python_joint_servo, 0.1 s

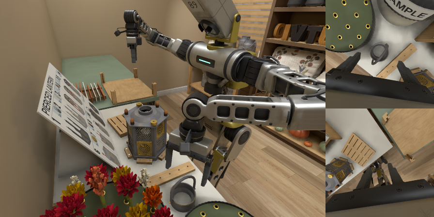R joints 126 81 -94 119 -68 115 -108, 307 -349 313, 0 0 -100, -48 -88 0, 45. L joints 96 67 -101 116 -99 83 -102, 416 302 131, 13 8 -99, 47 -88 -1, 105. Torso joints 422. Base. Camera 654 588 546, -43 -76 -48, -87 49 0
right.servo_j([2.207, 1.408, -1.637, 2.076, -1.182, 1.999, -1.889])
right.gripper.move(0.045)
left.servo_j([1.681, 1.167, -1.764, 2.022, -1.725, 1.441, -1.786])
left.gripper.move(0.105)
torso.move(0.422)
base.move(0.000, 0.000, 0.000)

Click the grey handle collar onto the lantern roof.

right.servo_j([2.207, 1.407, -1.638, 2.075, -1.182, 1.999, -1.889])
left.servo_j([1.632, 1.155, -1.783, 2.007, -1.768, 1.391, -1.775])
